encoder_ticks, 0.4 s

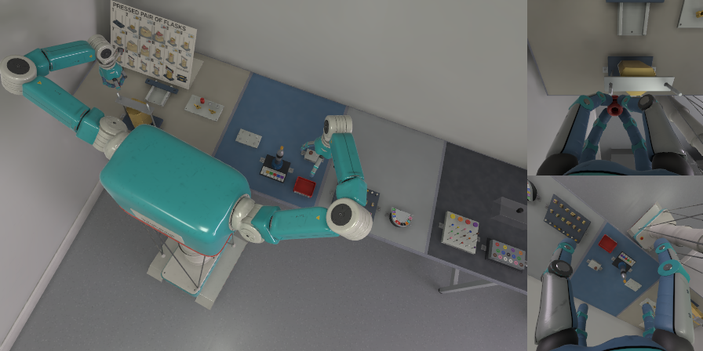R joints -16 134 30 112 -47 81 122, 337 -363 1282, 0 0 -100, 0 100 0, 126, tips 0 -73 123, 72 0 123, 0 72 123, -72 0 123. L joints 57 114 -70 120 -77 70 -17, 302 509 1111, 0 -1 -100, 80 -60 0, 15, tips 0 14 123, 14 0 123, 0 -15 123, -14 0 123. Torso joints 585. Base. Camera -293 -350 2419, 38 10 -92, 47 -88 10
1864,3576,2394,3324,1513,2974,3440,126,0,-73,123,72,0,123,0,72,123,-72,0,123,2692,3344,1250,3413,1177,2844,1851,15,0,14,123,14,0,123,0,-15,123,-14,0,123,585,0,0,2048

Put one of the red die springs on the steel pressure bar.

1864,3576,2394,3324,1513,2973,3440,126,0,-73,123,72,0,123,0,72,123,-72,0,123,2682,3363,1240,3415,1182,2830,1831,0,0,5,118,0,0,116,0,-2,116,-1,0,117,585,0,0,2048
